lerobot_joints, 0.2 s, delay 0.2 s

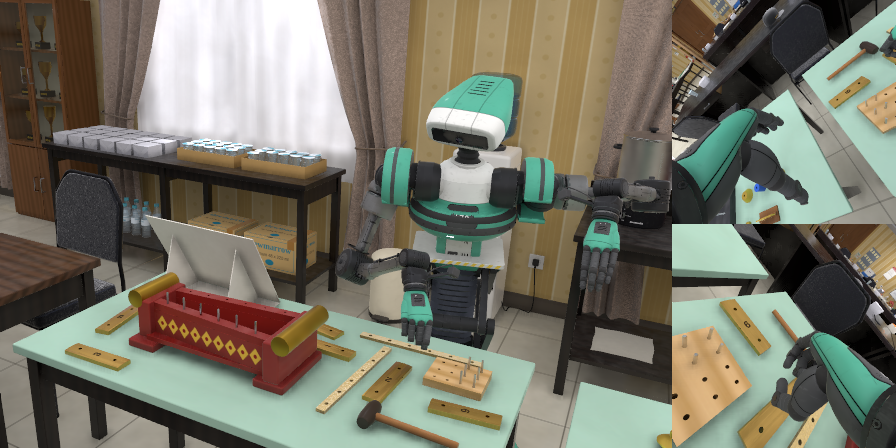R joints 26 20 -32 116 11 -82 27, 503 -75 111, 5 2 -100, 98 21 5, 7, tips 18 31 106, 18 63 108, 6 44 74, -10 40 66, -21 39 59. L joints 59 92 -34 128 86 -68 25, 437 301 320, 0 1 -100, -97 24 0, 96, tips 15 12 123, 21 -106 124, 4 -106 125, -13 -107 122, -28 -104 102. Torso joints 230. Base. Camera 1902 -36 867, -94 -18 -30, -20 98 4
{"right_j1.pos": 26.0, "right_j2.pos": 20.0, "right_j3.pos": -31.6, "right_j4.pos": 115.8, "right_j5.pos": 11.0, "right_j6.pos": -82.3, "right_j7.pos": 26.8, "right_grip.pos": 7, "right_thumb_x.pos": 17.8, "right_thumb_y.pos": 31.3, "right_thumb_z.pos": 106.1, "right_index_x.pos": 18.3, "right_index_y.pos": 62.8, "right_index_z.pos": 107.8, "right_middle_x.pos": 6.0, "right_middle_y.pos": 43.5, "right_middle_z.pos": 74.1, "right_ring_x.pos": -9.5, "right_ring_y.pos": 40.4, "right_ring_z.pos": 66.0, "right_little_x.pos": -21.5, "right_little_y.pos": 39.0, "right_little_z.pos": 59.3, "left_j1.pos": 58.9, "left_j2.pos": 92.3, "left_j3.pos": -34.4, "left_j4.pos": 128.4, "left_j5.pos": 86.2, "left_j6.pos": -68.4, "left_j7.pos": 25.1, "left_grip.pos": 100, "left_thumb_x.pos": 15.1, "left_thumb_y.pos": 12.0, "left_thumb_z.pos": 123.1, "left_index_x.pos": 21.1, "left_index_y.pos": -105.7, "left_index_z.pos": 124.2, "left_middle_x.pos": 4.0, "left_middle_y.pos": -106.2, "left_middle_z.pos": 125.3, "left_ring_x.pos": -12.5, "left_ring_y.pos": -106.9, "left_ring_z.pos": 121.5, "left_little_x.pos": -28.1, "left_little_y.pos": -104.4, "left_little_z.pos": 102.2, "t1.pos": 229.8, "forward.pos": 0.0, "left.pos": 0.0, "turn_left.pos": 0.0}

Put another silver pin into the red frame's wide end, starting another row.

{"right_j1.pos": 31.2, "right_j2.pos": 11.9, "right_j3.pos": -41.4, "right_j4.pos": 106.2, "right_j5.pos": 7.4, "right_j6.pos": -78.8, "right_j7.pos": 28.2, "right_grip.pos": 7, "right_thumb_x.pos": 17.8, "right_thumb_y.pos": 31.3, "right_thumb_z.pos": 105.8, "right_index_x.pos": 18.2, "right_index_y.pos": 62.7, "right_index_z.pos": 107.7, "right_middle_x.pos": 5.7, "right_middle_y.pos": 43.7, "right_middle_z.pos": 73.9, "right_ring_x.pos": -9.6, "right_ring_y.pos": 40.5, "right_ring_z.pos": 65.4, "right_little_x.pos": -21.1, "right_little_y.pos": 39.1, "right_little_z.pos": 59.2, "left_j1.pos": 59.0, "left_j2.pos": 92.2, "left_j3.pos": -34.3, "left_j4.pos": 128.3, "left_j5.pos": 86.2, "left_j6.pos": -68.5, "left_j7.pos": 25.2, "left_grip.pos": 100, "left_thumb_x.pos": 15.1, "left_thumb_y.pos": 12.0, "left_thumb_z.pos": 123.1, "left_index_x.pos": 21.1, "left_index_y.pos": -105.7, "left_index_z.pos": 124.2, "left_middle_x.pos": 4.0, "left_middle_y.pos": -106.2, "left_middle_z.pos": 125.3, "left_ring_x.pos": -12.5, "left_ring_y.pos": -106.9, "left_ring_z.pos": 121.5, "left_little_x.pos": -28.1, "left_little_y.pos": -104.4, "left_little_z.pos": 102.2, "t1.pos": 229.4, "forward.pos": 0.1, "left.pos": 0.1, "turn_left.pos": 0.0}
